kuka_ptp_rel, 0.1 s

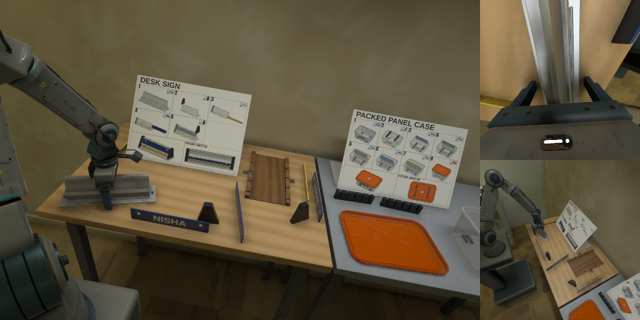R joints -47 38 -43 123 45 36 43, 465 88 865, 0 0 -100, -94 -33 0, 96. Torso joints 521. Camera -141 -299 1496, 82 2 -57, 12 -98 14

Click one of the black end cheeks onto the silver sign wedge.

PTP_REL {A1 -0.65, A2 -0.64, A3 -0.84, A4 -0.10, A5 -0.90, A6 0.72, A7 0.75}
